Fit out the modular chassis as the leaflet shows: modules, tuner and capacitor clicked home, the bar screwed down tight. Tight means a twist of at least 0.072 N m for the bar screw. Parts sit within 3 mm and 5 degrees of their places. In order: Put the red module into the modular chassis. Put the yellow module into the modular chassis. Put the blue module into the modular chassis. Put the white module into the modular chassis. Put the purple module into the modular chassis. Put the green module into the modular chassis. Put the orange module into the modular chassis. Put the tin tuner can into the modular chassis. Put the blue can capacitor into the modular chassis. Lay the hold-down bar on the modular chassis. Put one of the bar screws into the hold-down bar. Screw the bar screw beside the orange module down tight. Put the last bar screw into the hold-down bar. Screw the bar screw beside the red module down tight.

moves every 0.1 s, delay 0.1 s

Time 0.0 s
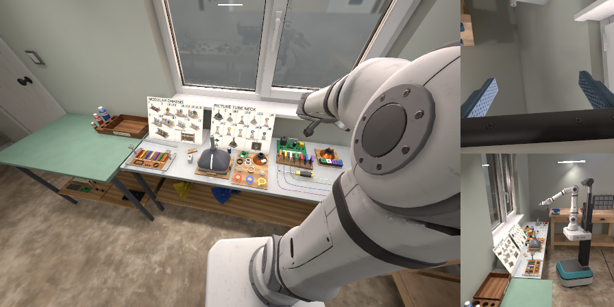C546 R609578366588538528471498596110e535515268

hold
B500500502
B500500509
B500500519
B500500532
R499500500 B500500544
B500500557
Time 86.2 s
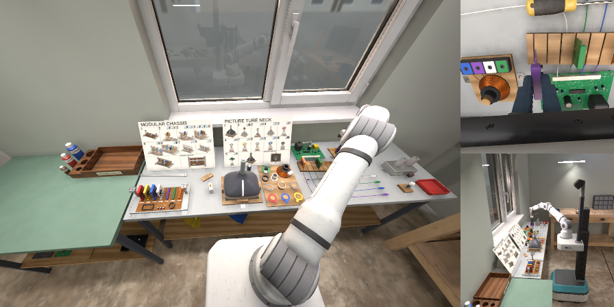C546 R653648405509599510401510489011e588557330

R457456490518486483500
R451455489518484481500
R447457487514483482500
R444460487508482486500
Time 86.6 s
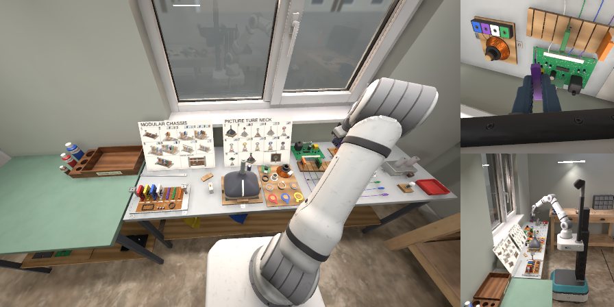C546 R636630401528589537411538476011e567531312

R442463486502481491500
R441465485497480494500
R439468484494480495500
R438470484493479496500
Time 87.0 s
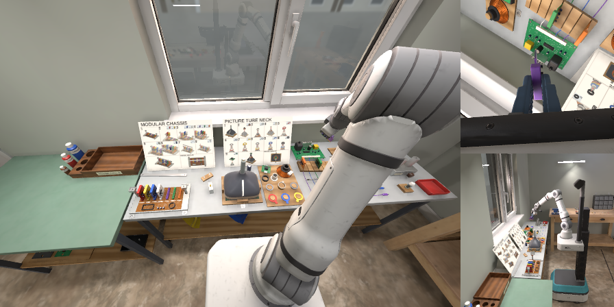C546 R612615395528584547426550455011e551520295

R436472484493478496500
R435475484494477495500
R434477484494476495500
R432480484495476496500
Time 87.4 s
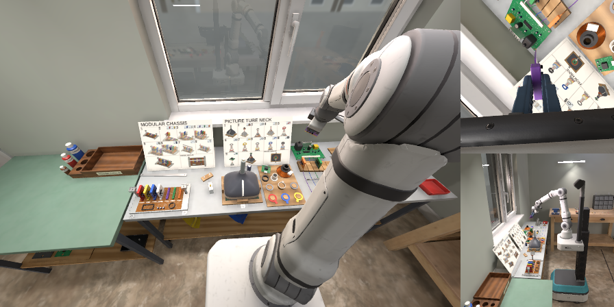C546 R586604388520585548449551431011e540516279

R432483485495475496500
R430486485495475496500
R429489486496474496500
R429492486497474496500
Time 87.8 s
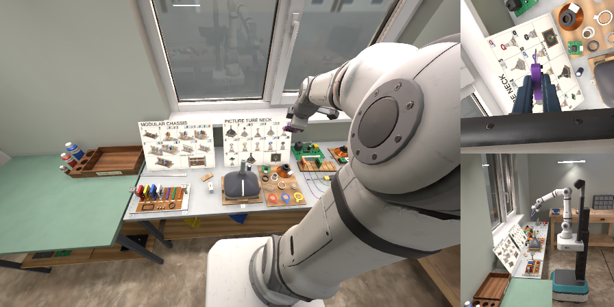C546 R558597382510587548479549415011e535515266

R429496486498473496500
R428499486498473497500
R428503486498473497500
R428506487499473497500
